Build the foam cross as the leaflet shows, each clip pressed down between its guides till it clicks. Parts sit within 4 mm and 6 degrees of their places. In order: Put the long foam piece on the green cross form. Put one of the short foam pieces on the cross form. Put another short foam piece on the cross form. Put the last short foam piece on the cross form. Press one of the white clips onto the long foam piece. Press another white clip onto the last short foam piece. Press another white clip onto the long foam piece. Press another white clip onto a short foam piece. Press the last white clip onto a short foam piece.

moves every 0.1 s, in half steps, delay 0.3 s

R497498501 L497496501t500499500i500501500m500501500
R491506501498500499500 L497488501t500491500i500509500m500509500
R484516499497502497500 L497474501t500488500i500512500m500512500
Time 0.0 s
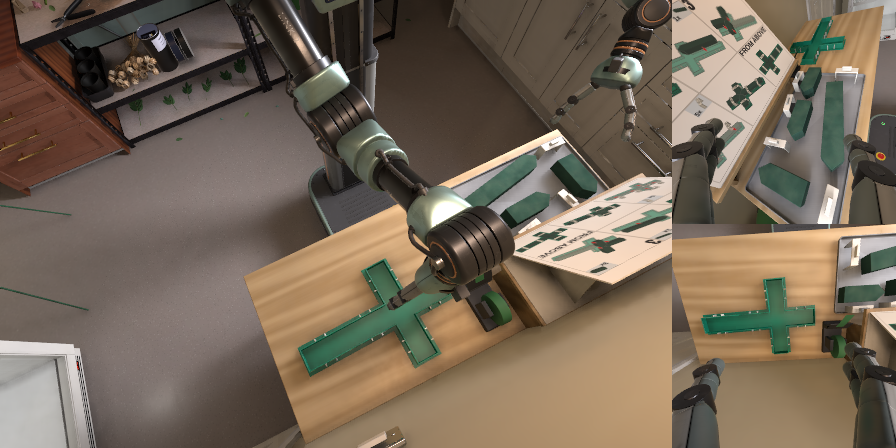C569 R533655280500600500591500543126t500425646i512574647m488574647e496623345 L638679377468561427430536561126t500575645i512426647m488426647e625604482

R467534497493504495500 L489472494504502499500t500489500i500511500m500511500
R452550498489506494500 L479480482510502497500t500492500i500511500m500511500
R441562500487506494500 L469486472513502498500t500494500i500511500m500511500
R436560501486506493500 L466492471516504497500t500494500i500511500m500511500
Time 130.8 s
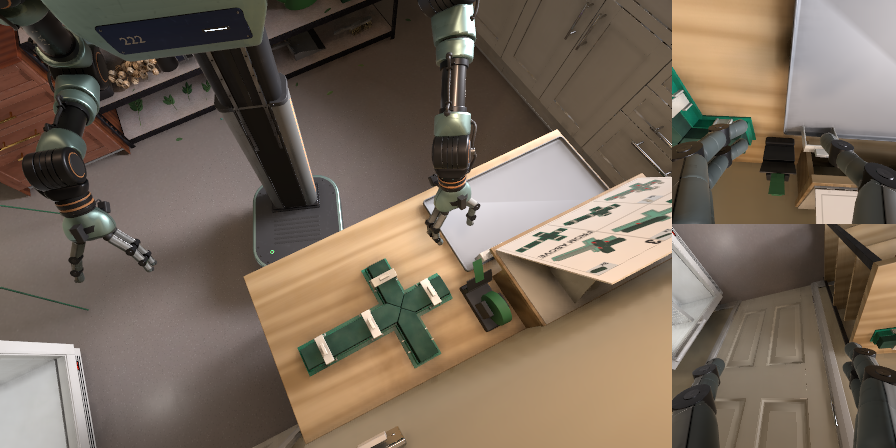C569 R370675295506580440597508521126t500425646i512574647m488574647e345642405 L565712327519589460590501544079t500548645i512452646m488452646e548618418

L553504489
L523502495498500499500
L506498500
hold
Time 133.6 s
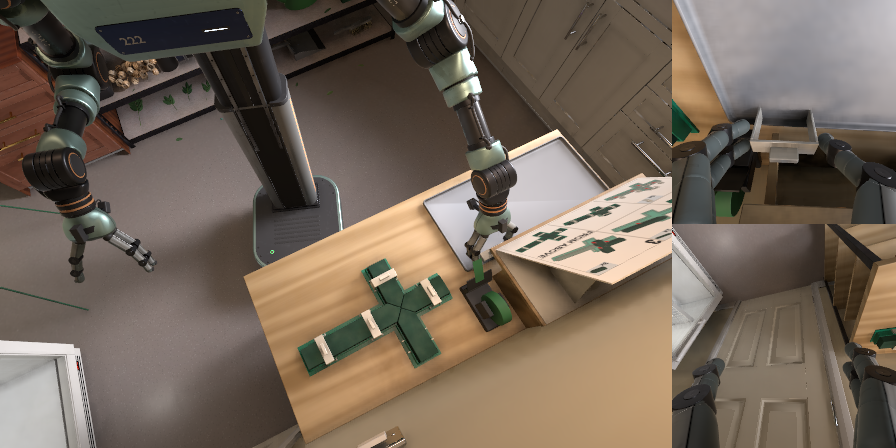C569 R370675295506580440597508521126t500425646i512574647m488574647e345642405 L588724316521587456590500543074t500546645i512455647m488455647e542630399

Lt500500501i500505500m500505500
Lt500495500i500504500m500504500
Lt500481497i500512499m500512499
Lt500468491i500521496m500521496
Lt500466490i500525495m500525495
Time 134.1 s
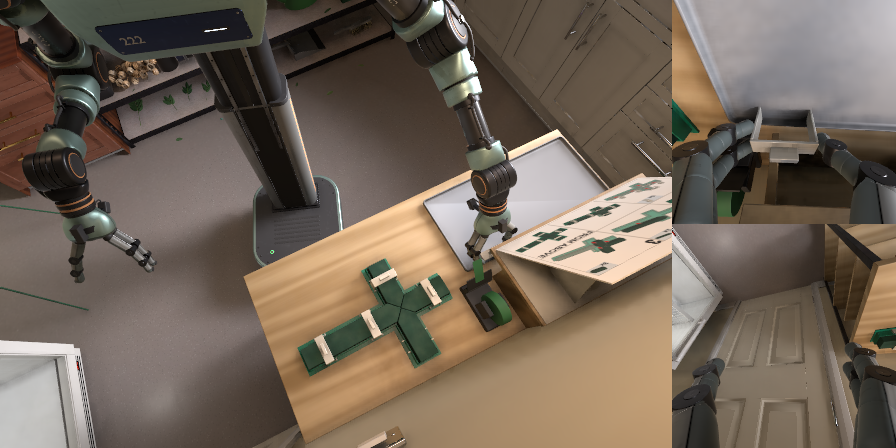C569 R370675295506580440597508521126t500425646i512574647m488574647e345642405 L588724316521587456590500543065t500542646i512460647m488460647e542630400

L497492503t500466489i500528494m500528494
L495484509
L493474514
L492466518t500467490
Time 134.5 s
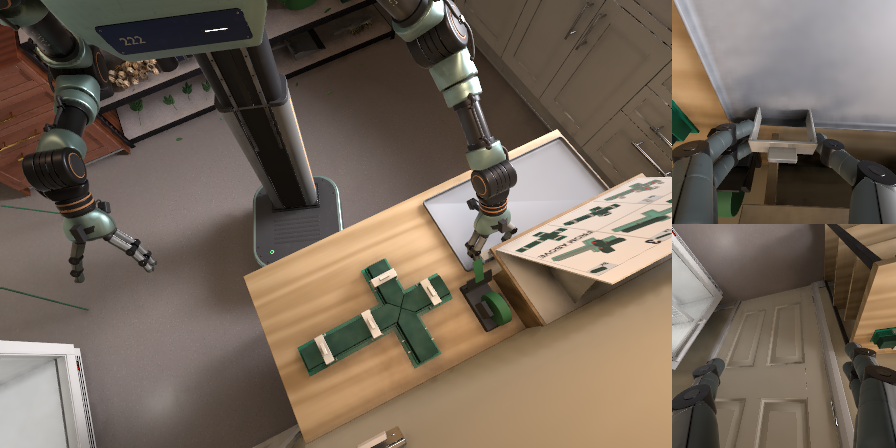C569 R370675295506580440597508521126t500425646i512574647m488574647e345642405 L588724316521587456590500543061t500538645i512460646m488460646e542630400

L488462521
L488458523
L487456514
L479456505
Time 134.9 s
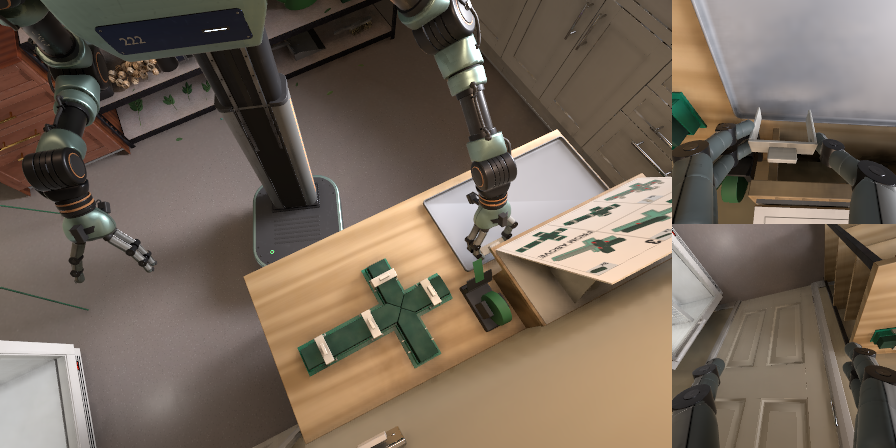C569 R370675295506580440597508521126t500425646i512574647m488574647e345642405 L587719319521587456590500543060t500538645i512460646m488460646e545626404

L448460503
L416464505500498500500
L398470502
L394478499
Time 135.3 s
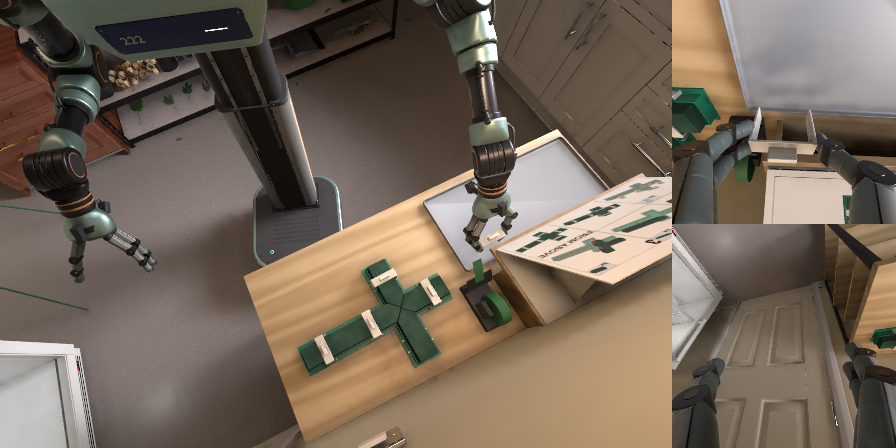C569 R370675295506580440597508521126t500425646i512574647m488574647e345642405 L583711321521587456590500543060t500538645i512460646m488460646e551617410

L394484495
L393488490
L395490478
L399492467
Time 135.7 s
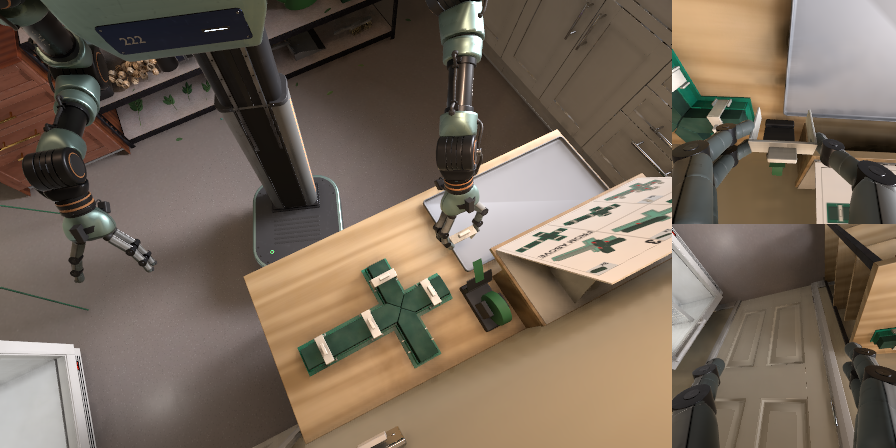C569 R370675295506580440597508521126t500425646i512574647m488574647e345642405 L562705321522587456590499544060t500538645i512460646m488460646e551615416

L410494448
L423496429500498500500
L446498413
L467500402
